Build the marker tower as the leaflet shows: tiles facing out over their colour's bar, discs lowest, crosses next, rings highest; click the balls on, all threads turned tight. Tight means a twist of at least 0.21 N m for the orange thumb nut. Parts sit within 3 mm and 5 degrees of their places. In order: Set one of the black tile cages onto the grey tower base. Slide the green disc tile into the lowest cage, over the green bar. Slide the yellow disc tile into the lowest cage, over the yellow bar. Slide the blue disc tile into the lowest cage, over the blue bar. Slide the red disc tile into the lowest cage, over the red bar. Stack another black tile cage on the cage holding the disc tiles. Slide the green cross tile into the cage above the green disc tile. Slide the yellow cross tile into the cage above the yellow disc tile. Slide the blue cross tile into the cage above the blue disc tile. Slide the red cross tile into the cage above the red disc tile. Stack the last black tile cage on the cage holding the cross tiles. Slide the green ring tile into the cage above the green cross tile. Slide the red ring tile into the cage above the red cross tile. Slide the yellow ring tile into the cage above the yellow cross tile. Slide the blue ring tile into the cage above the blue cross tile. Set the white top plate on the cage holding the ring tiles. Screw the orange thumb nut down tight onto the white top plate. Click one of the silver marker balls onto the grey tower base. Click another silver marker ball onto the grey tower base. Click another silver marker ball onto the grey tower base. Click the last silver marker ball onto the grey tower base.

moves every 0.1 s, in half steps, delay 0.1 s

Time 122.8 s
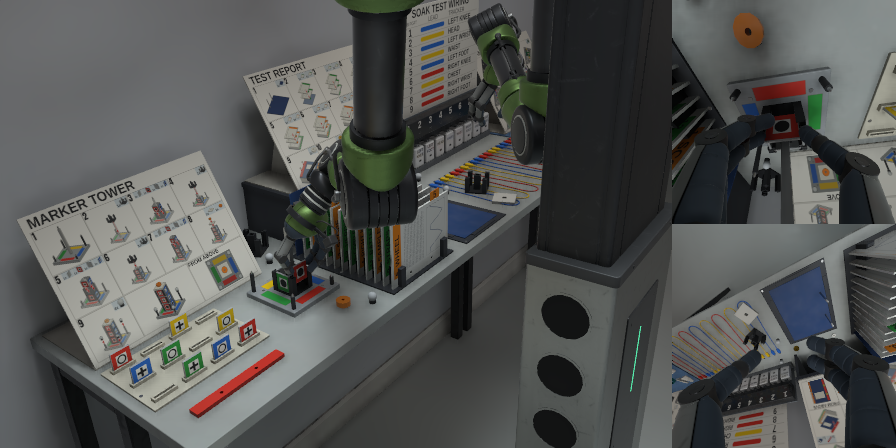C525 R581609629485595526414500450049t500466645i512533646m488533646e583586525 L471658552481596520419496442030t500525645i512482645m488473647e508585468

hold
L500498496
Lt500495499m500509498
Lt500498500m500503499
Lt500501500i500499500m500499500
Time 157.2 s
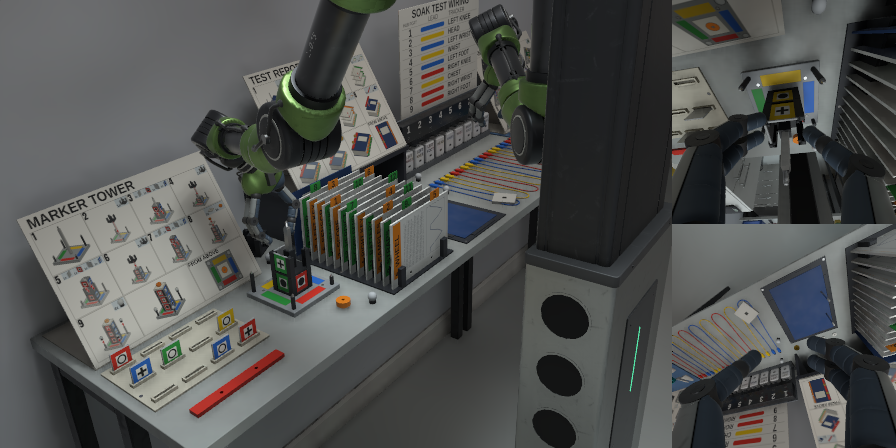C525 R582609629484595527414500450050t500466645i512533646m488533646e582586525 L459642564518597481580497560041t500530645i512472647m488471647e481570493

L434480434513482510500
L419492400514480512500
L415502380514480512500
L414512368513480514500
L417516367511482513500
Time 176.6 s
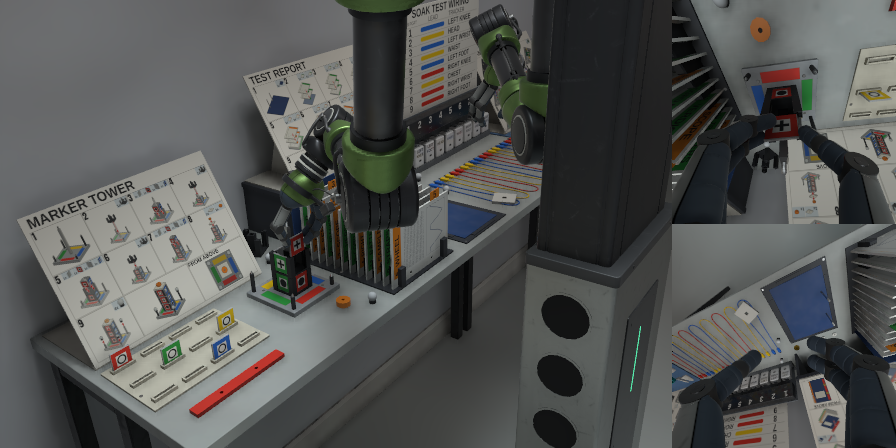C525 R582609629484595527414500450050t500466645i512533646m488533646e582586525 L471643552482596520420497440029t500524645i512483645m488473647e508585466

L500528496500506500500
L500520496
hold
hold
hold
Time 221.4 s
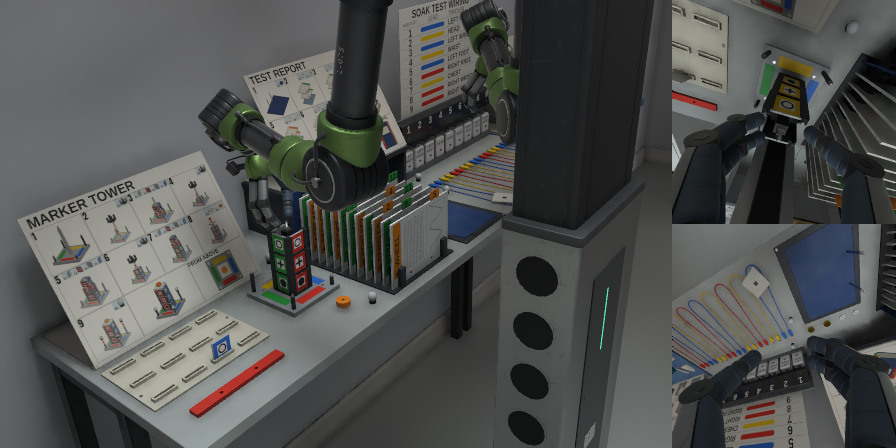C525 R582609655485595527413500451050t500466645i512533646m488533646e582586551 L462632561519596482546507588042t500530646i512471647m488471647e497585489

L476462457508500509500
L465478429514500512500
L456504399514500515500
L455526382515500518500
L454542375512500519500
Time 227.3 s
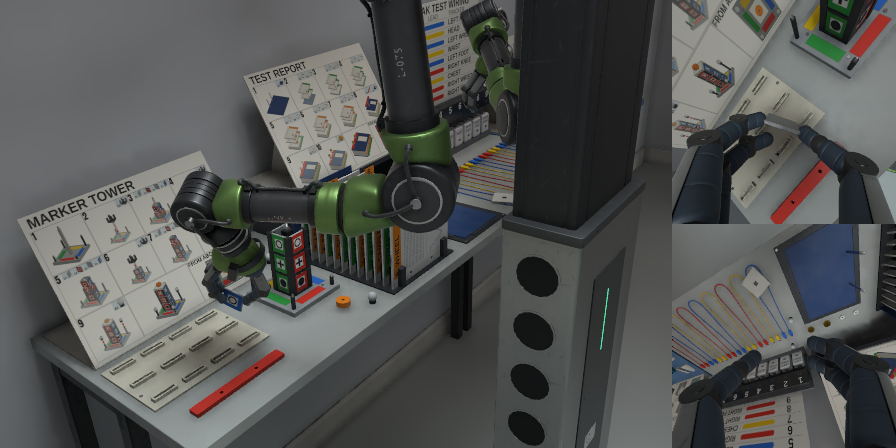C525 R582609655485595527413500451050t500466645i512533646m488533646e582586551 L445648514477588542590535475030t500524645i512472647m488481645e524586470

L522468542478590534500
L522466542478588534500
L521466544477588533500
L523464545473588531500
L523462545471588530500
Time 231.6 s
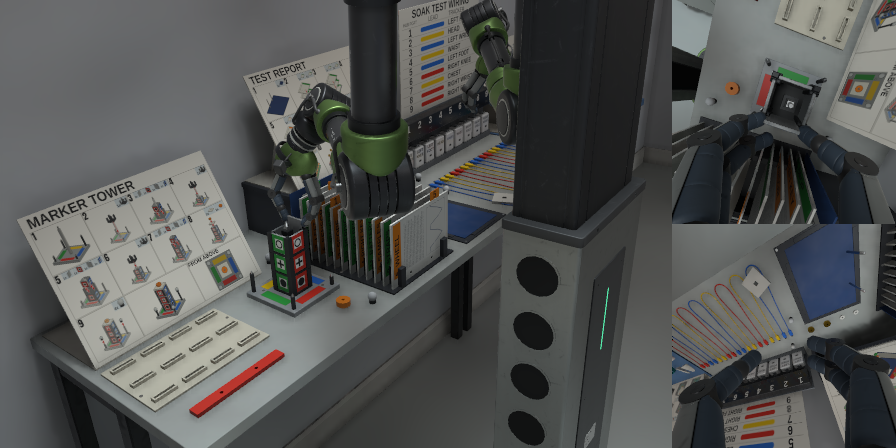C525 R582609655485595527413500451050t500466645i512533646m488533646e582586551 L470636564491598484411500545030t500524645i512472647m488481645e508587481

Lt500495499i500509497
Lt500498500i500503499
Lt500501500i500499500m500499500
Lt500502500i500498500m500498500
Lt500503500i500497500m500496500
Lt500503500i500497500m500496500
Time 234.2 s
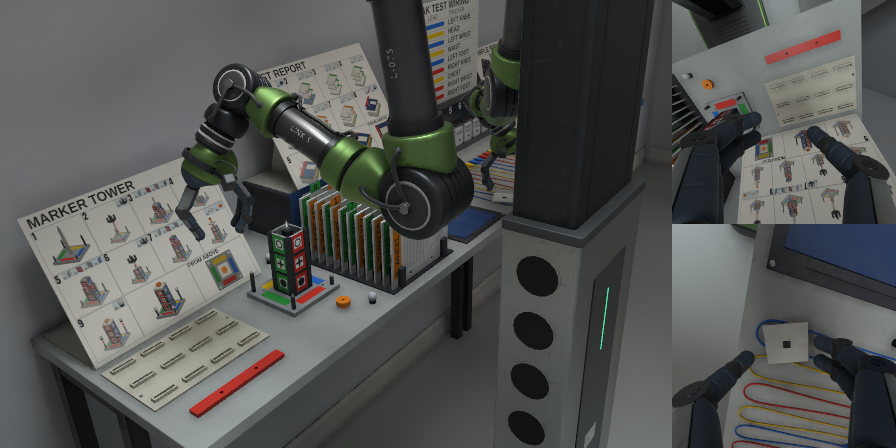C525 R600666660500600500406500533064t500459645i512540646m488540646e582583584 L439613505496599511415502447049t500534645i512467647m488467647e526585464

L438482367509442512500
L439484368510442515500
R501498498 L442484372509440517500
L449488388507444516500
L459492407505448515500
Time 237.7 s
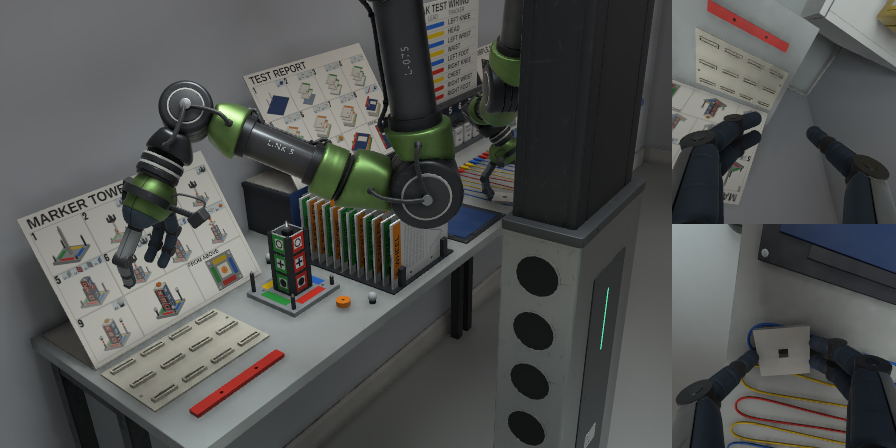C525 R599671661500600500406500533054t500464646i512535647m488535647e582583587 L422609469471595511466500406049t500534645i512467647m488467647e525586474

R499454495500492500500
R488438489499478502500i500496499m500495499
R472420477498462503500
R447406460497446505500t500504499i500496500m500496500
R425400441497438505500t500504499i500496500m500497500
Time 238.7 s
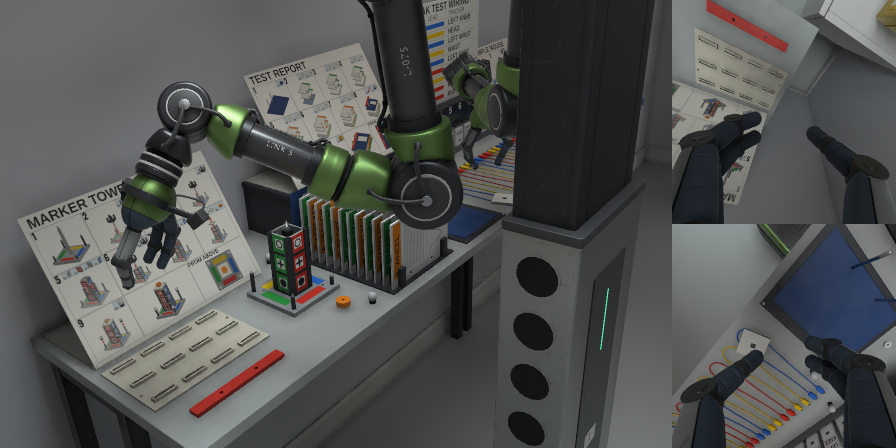C525 R584644649496600497401496486045t500469645i512530647m488530647e580587563 L422609468471595511466500406049t500534645i512467647m488467647e525585474

R507500504500506500500t500496500i500503500m500503500
R512502507501514498500t500490500i500510500m500510500
R525514517501526498500
R538530526502536497500
R553554537502544497500
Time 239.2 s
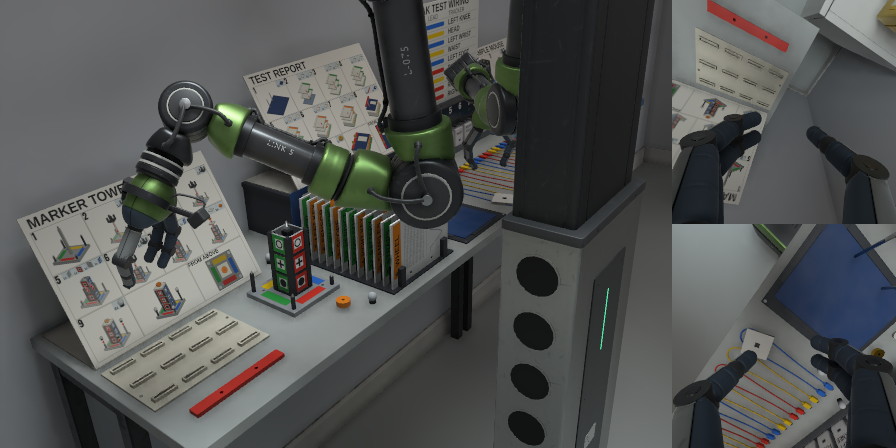C525 R587647652497600498400497499062t500460645i512539647m488539647e580586567 L422609469471595511466500406049t500534645i512467647m488467647e525585474

R560572544502548497500
R556580539502544497500
R545576530502538497500
R527560518502526497500
R512540507501516498500
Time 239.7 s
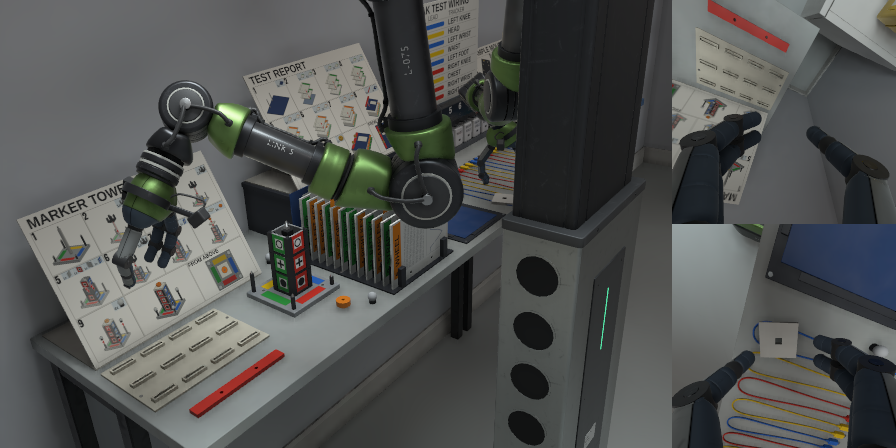C525 R598663660499600500405499530064t500459645i512540647m488540647e581584582 L422609469471595511466500406049t500534645i512467647m488467647e525585474

R504520500
R502508497
R501500498501500498500
hold
hold
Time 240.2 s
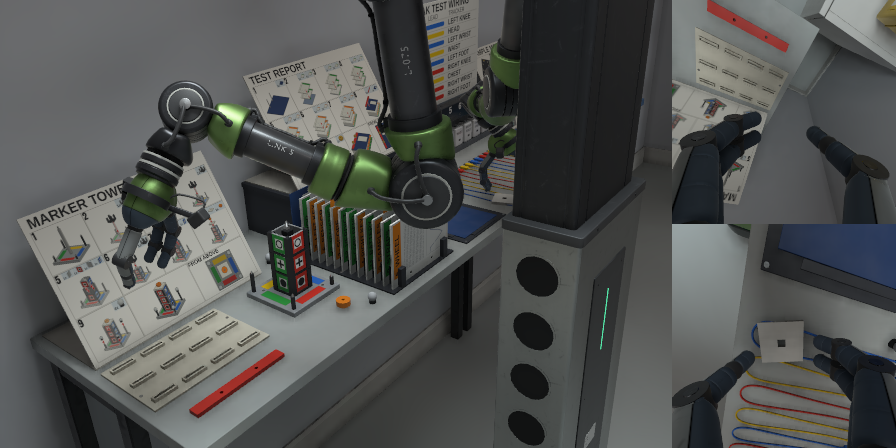C525 R599666660500600500406500533064t500459645i512540647m488540647e581583584 L422609469471595511466500406049t500534645i512467647m488467647e525585474

hold
hold
R505504496500506500500
R508512493500510500500
R507524495
R505534496500506500500
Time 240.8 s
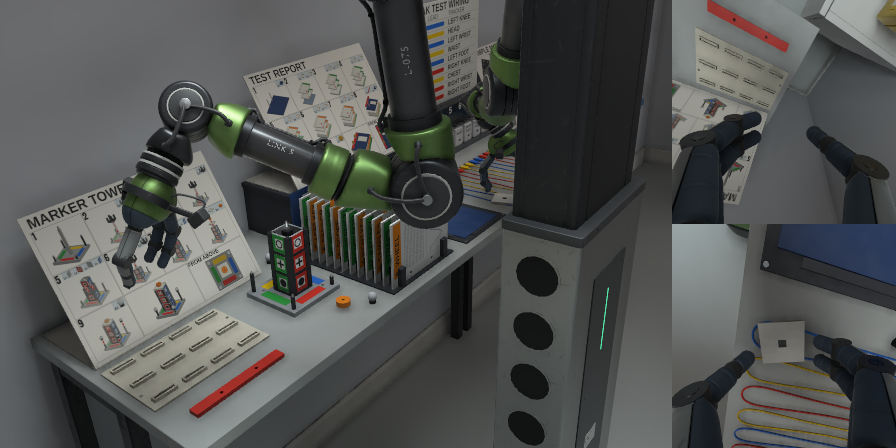C525 R599667660500600500407500536064t500459645i512540647m488540647e582583585 L422609469471595511466500406049t500534645i512467647m488467647e525585474

R502534497
R499528497
hold
R501506498
hold
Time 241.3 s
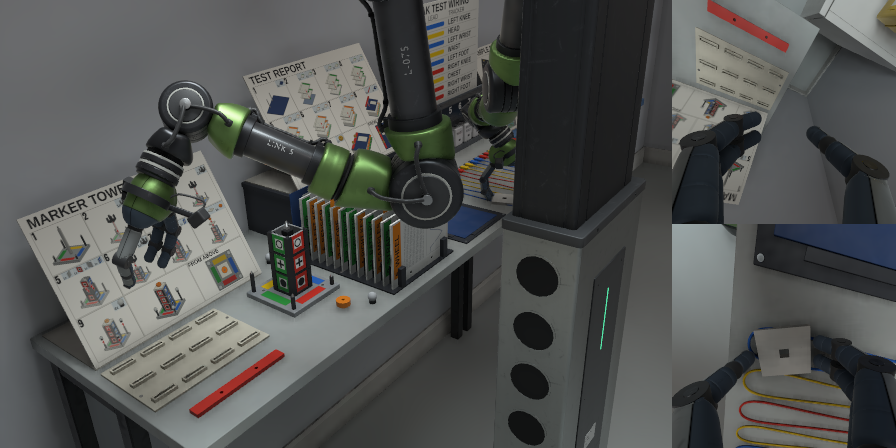C525 R599673660500600500407500538064t500459645i512539647m488540646e582582588 L422609469471595511466500406049t500534645i512467647m488467647e525585474

R502504497500500500500m500501500
Ri500501500
Rt500505500i500495500m500495500
hold
hold
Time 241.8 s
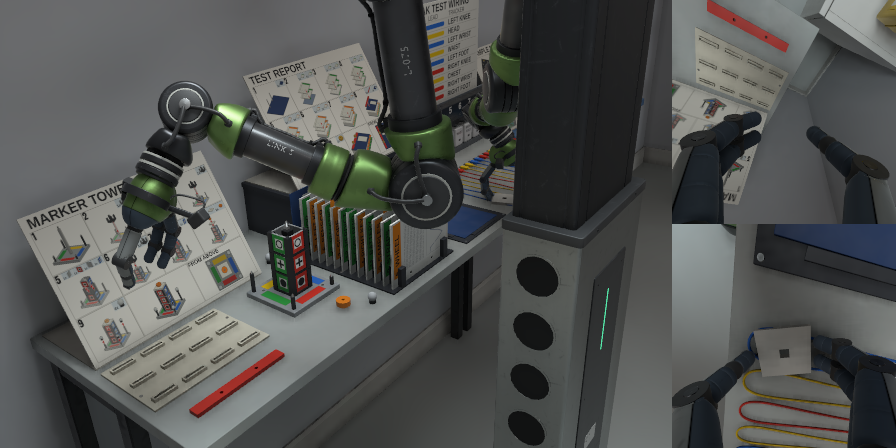C525 R599673660500600500407499538060t500461645i512539646m488538646e582582588 L422609469471595511466500406049t500534645i512467647m488467647e525585474

Rt500505500i500495500m500495500
Rt500505500i500495500m500495500
hold
Rt500499500i500495500m500500501
Rt500502500i500498500m500498500
Rt500505500i500496500m500496500
Ri500497500
hold
Rt500506499m500495499
Ri500496499
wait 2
R500498496
R500492496
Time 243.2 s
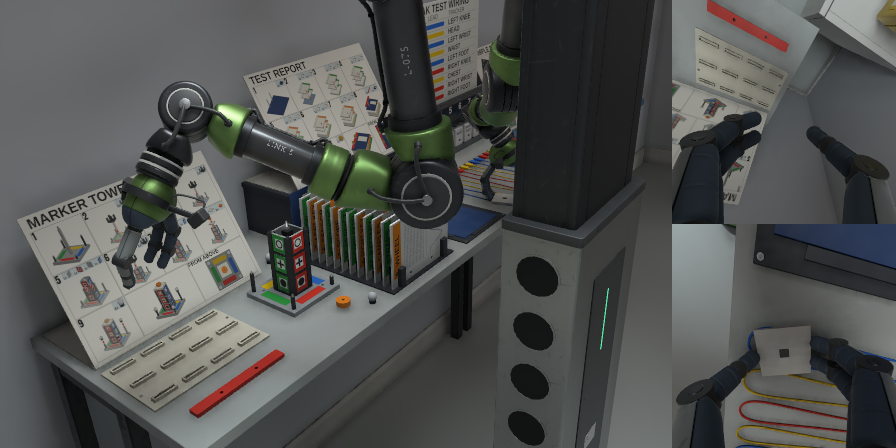C525 R599673660500600500407500538054t500465645i512536646m488536646e582582588 L422609469471595511466500406049t500534645i512467647m488467647e525585474

R500482496
R501474498
R501464498500498500500
R498456496500492500500
R486438488499478502500
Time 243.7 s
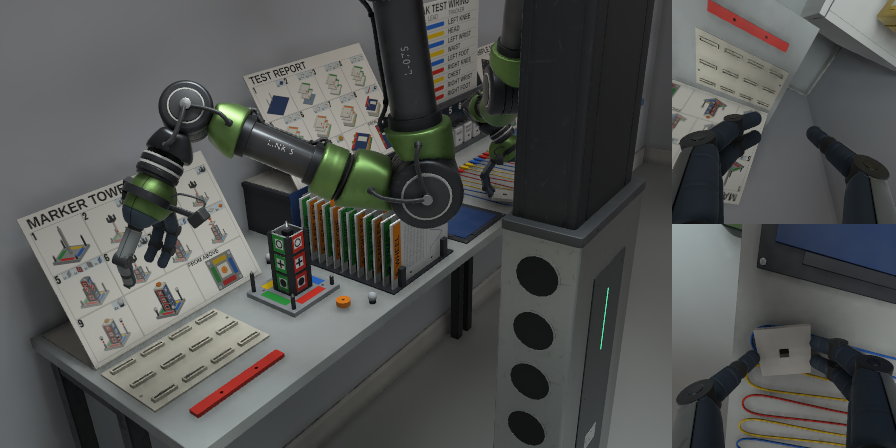C525 R599668660500600500407500537054t500465645i512536646m488536646e582583585 L422609469471595511466500406049t500534645i512467647m488467647e525585474

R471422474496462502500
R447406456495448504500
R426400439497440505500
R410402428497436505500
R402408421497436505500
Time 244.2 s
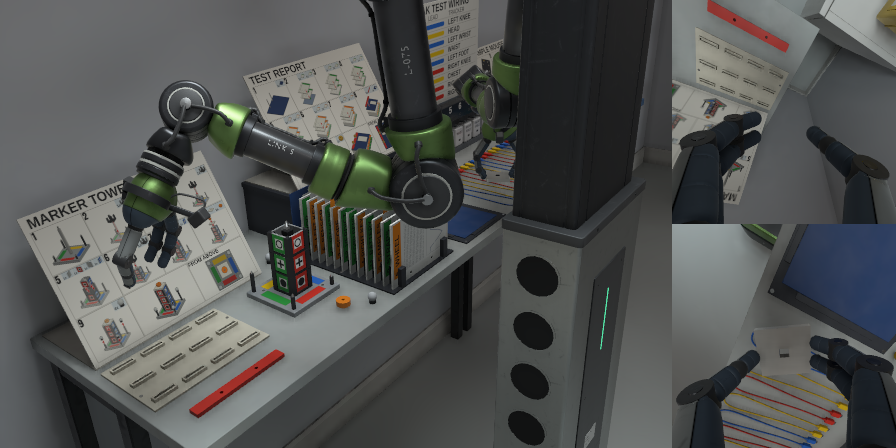C525 R589650652498600498400498505054t500465645i512536646m488536646e580586566 L422609469471595511466500406049t500534645i512467647m488467647e525585474

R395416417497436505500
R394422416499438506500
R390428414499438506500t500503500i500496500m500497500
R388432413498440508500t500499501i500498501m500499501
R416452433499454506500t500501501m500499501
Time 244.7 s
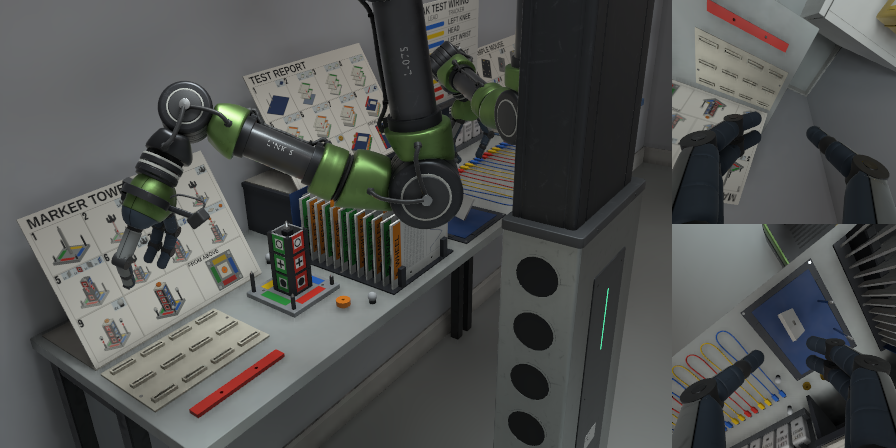C525 R566632634497600496409495458044t500470645i512531646m488531646e585586550 L422609469471595511466500406049t500534645i512467647m488467647e525585474

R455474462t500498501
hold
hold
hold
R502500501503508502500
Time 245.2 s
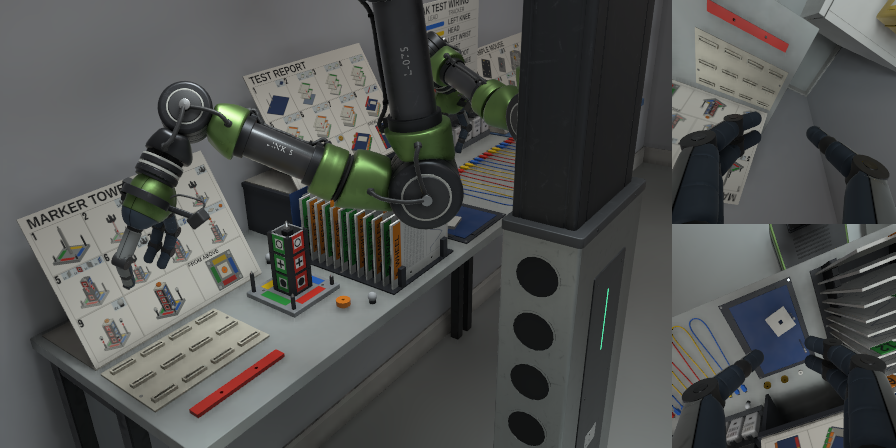C525 R557627628495600495417493445045t500469646i512531647m488530647e587586548 L422609469471595511466500406049t500534645i512467647m488467647e525585474

R503502499510520503500t500496500i500504500m500504500
R503504499518540508500t500490500i500510500m500510500
R502510501523558513500
R502516501524576518500
R502520501523586525500
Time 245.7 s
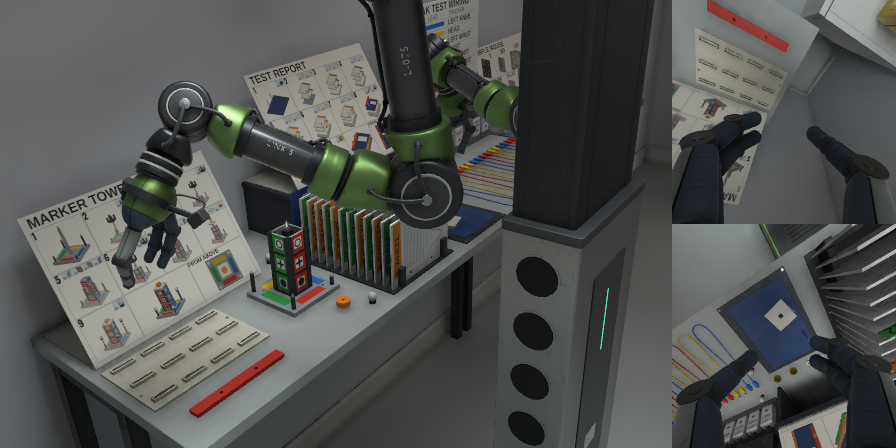C525 R557628629490599507406493467061t500460646i512539647m488538647e589585545 L422609469471595511466500406049t500534645i512467647m488467647e525585474

R502524504519590527500
R502526504515592530500
R502528504512592532500
R502530504508592534500
R502528504504590537500
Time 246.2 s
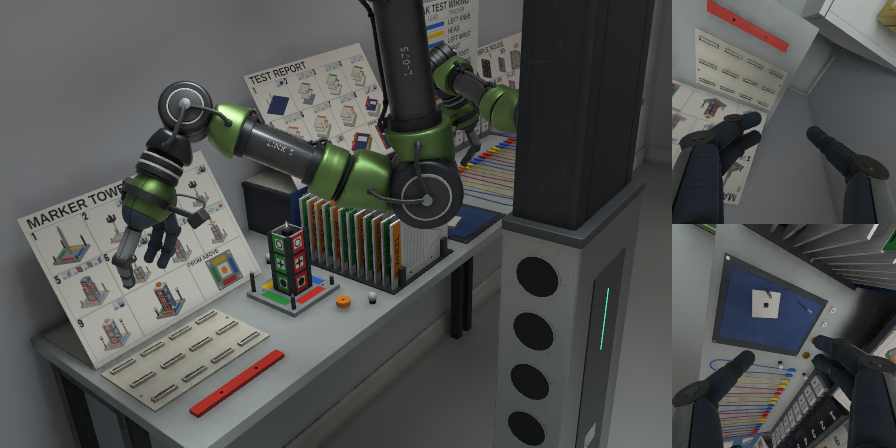C525 R557634630482594531410472533064t500459646i512540647m488540647e589585542 L422609469471595511466500406049t500534645i512467647m488467647e525585474

R502526504499590538500
R501524505493590540500
R503522506489590540500
R502520508484590537500
R500520507480588535500
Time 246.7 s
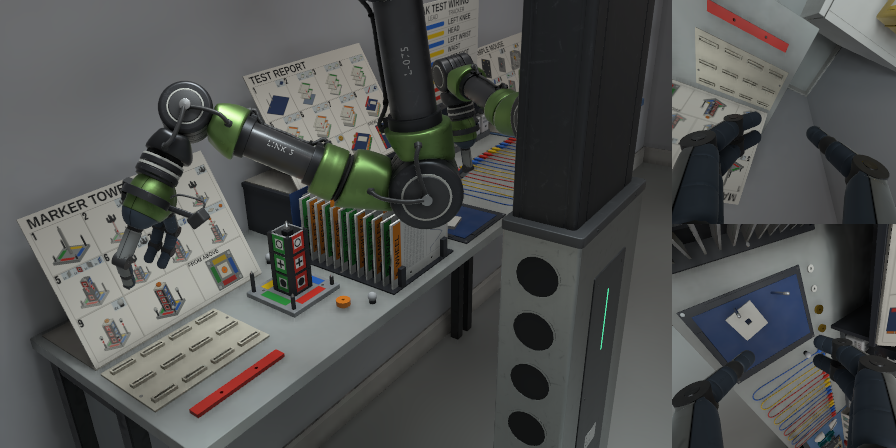C525 R557640631481589541462455581064t500459646i512540647m488540647e586585541 L422609469471595511466500406049t500534645i512467647m488467647e525585474

R500518507477588533500
R501516505474588533500
R501516503471590530500
R501518503471590527500
R500522500470590524500
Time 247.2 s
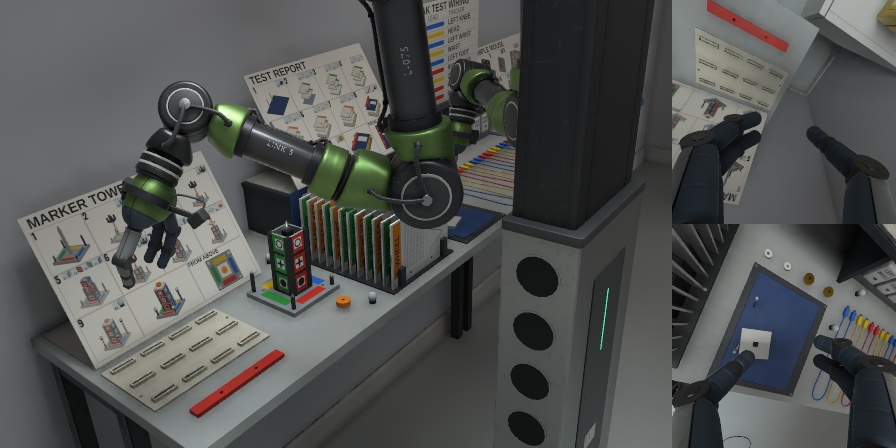C525 R557644633486593535534471590064t500459646i512540647m488540647e583586544 L422609469471595511466500406049t500534645i512467647m488467647e525585474

R501526498471590523500
R501530494472590521500
R502534492472592516500
R501536489473592515500
R500538488472594512500
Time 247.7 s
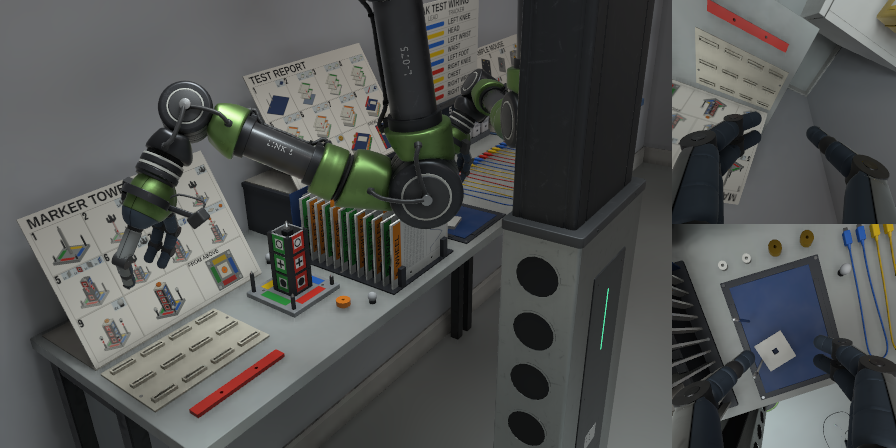C525 R557651632492597522587497549064t500459646i512540647m488540647e582585543 L422609469471595511466500406049t500534645i512467647m488467647e525585474

R500540488474594508500
R496542486476594505500
R495542485478588501500
R493538484480578498500
R494530487486558497500
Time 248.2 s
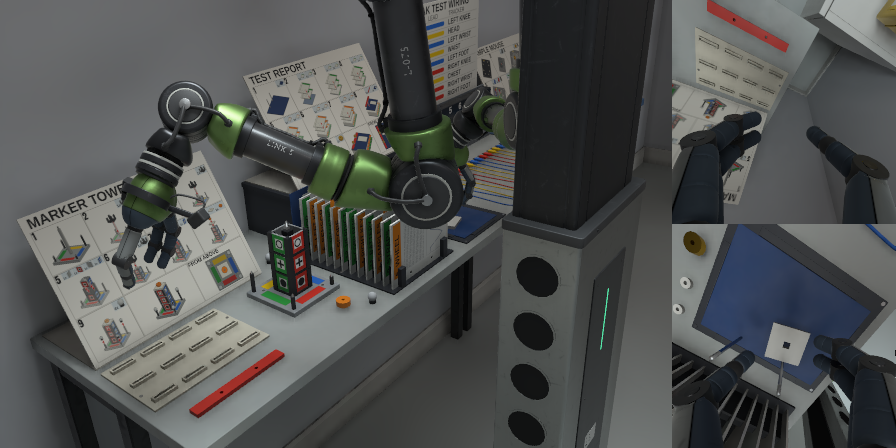C525 R556660629497600506598504480064t500459646i512540647m488540647e583585539 L422609469471595511466500406049t500534645i512467647m488467647e525585474

R494520490490540497500
R499512495
R501504498498508499500
hold
hold
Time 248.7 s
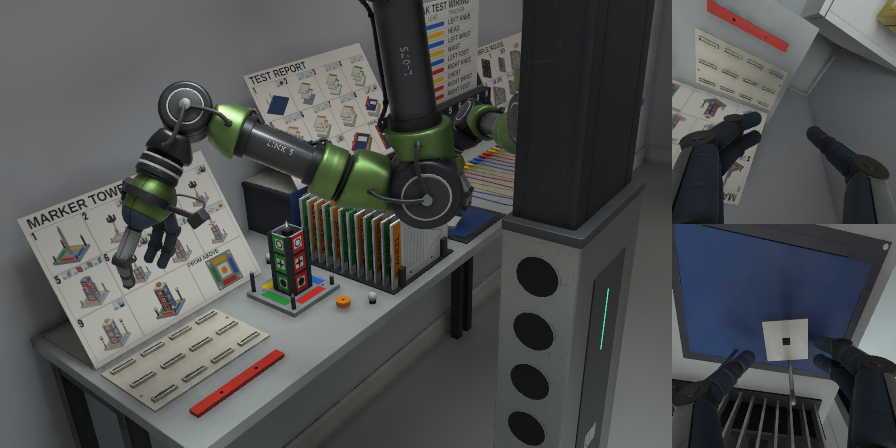C525 R555664628500600500590500457064t500459646i512540647m488540647e584584538 L422609469471595511466500406049t500534645i512467647m488467647e525585474

R500498500500500500500
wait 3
R505506503500502500500
R509514505
R509528505
R504536500
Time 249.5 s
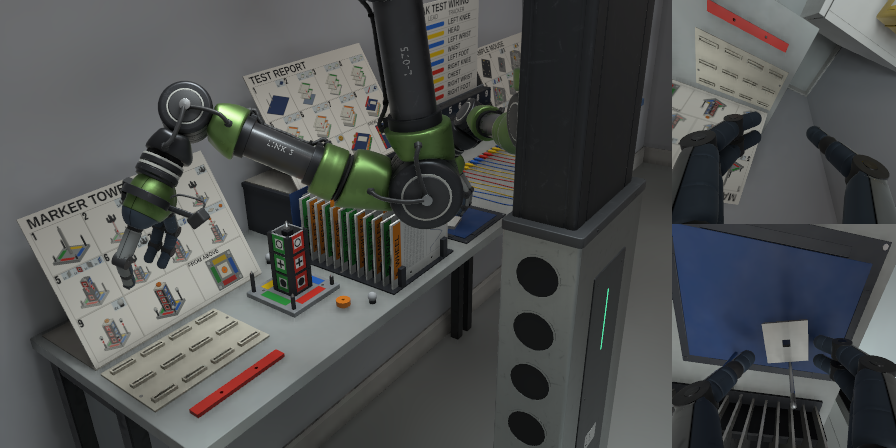C525 R556665628500600500590500456064t500459646i512540647m488540647e584585539 L422609469471595511466500406049t500534645i512467647m488467647e525585474

R503536499
R500526500
R500514500
hold
R501502498
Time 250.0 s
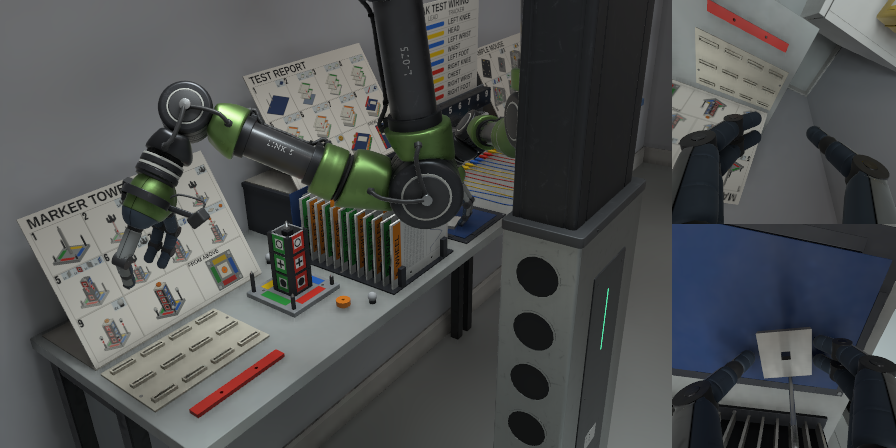C525 R556671629500600500590500456064t500459646i512541647m488540647e584585541 L422609469471595511466500406049t500534645i512467647m488467647e525585474

hold
Rt500505500i500492500m500495500
Ri500490500
Ri500495500
Rt500505500i500495500m500495500
Rt500501500i500499500m500495500
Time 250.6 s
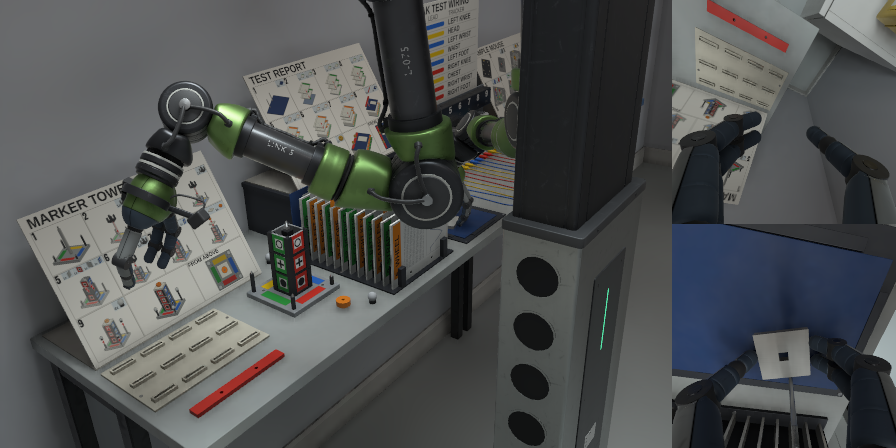C525 R556671629500600500590500456056t500463646i512535647m488536647e584585541 L422609468471595511466500406049t500534645i512467647m488467647e525585474

Rm500495500
Rt500502500m500499500
Rt500506499i500496500m500497500
R501504498
R501506498
R501508498
hold
hold
R503504499
R503500499
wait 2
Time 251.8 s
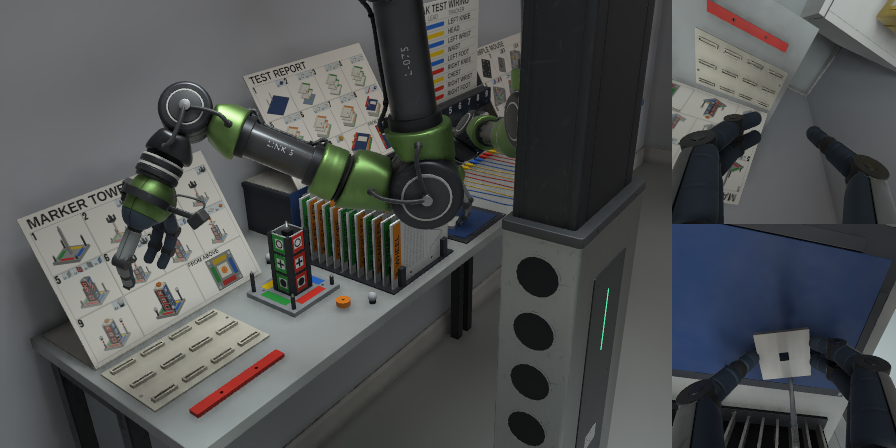C525 R556671629501600500590499456054t500464645i512535647m488535647e584585541 L422609468471595511466500406049t500534645i512467647m488467647e525585474

R503496499
R503490499
R502484501
R502482501
R502486501
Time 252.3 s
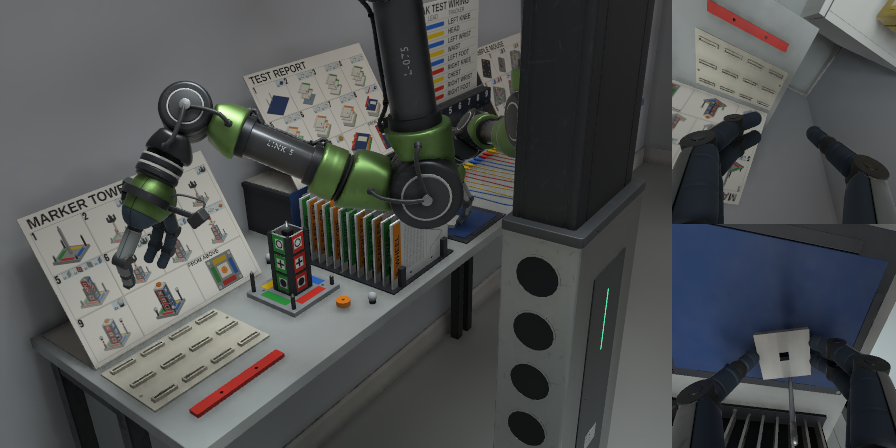C525 R556669629500600500590500456054t500464645i512535647m488536647e584585540 L422609469471595511466500406049t500534645i512467647m488467647e525585474

hold
hold
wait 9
Rt500504500i500495499m500496499
hold
hold
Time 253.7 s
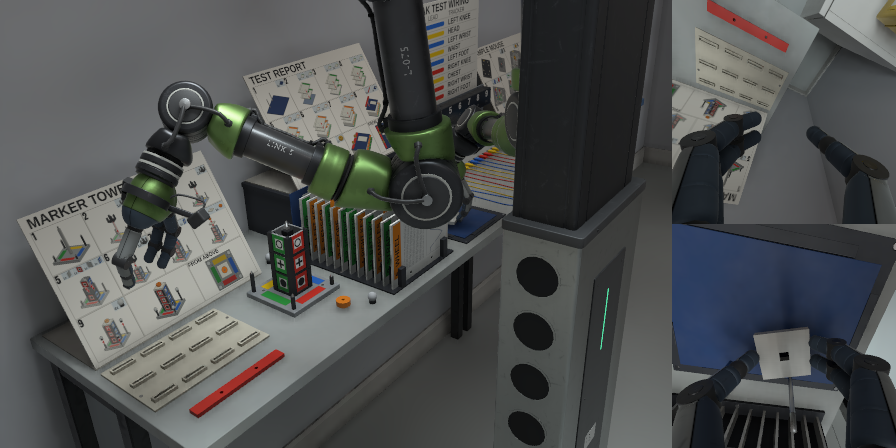C525 R556668629500600500590500456054t500464645i512535647m488535647e584585540 L422609469471595511466500406049t500534645i512467647m488467647e525585474

R502494501
R502486504
R505476507
R507466511
R507454511499498502500
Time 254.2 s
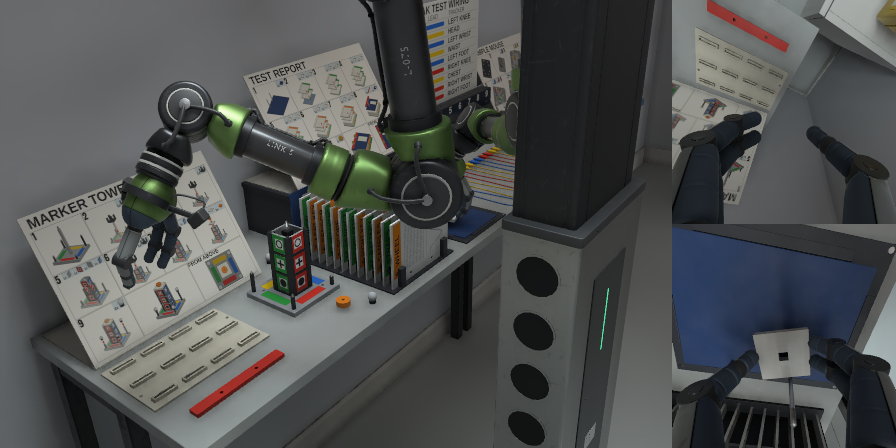C525 R557665630500600500590500456054t500463646i512534647m488535646e583585540 L422609469471595511466500406049t500534645i512467647m488467647e525585474

R507444508499494502500
R504432505496490502500
R499422502496488502500
R492414498496486502500
R484410491498482503500
